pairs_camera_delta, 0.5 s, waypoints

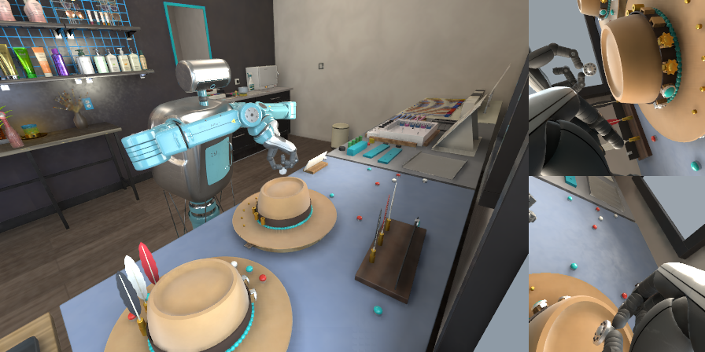R 64 -19 790, 5 87 49, 99 -9 6, 0, tips 17 37 106, 19 57 108, 6 44 64. L 108 -103 960, 79 59 16, 15 -44 89, 20, tips 15 -22 124, 15 -71 126, 6 -43 74. Base. Camera 1320, -6 -90 -44

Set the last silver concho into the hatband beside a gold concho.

R: position x=+40 y=-29 z=+80 rotation rx=-1.5 ry=-29.5 rz=-14.0 grip=+1 thumb thumb_x=+0 thumb_y=+5 thumb_z=-3 index index_x=+1 index_y=-5 index_z=-2 middle middle_x=+0 middle_y=+1 middle_z=-1 | L: position x=+0 y=+0 z=+0 thumb thumb_x=+0 thumb_y=+0 thumb_z=+0 index index_x=+0 index_y=+0 index_z=+0 middle middle_x=+0 middle_y=+0 middle_z=+0 | base forward=+0 left=+0 turn_left=+0.0
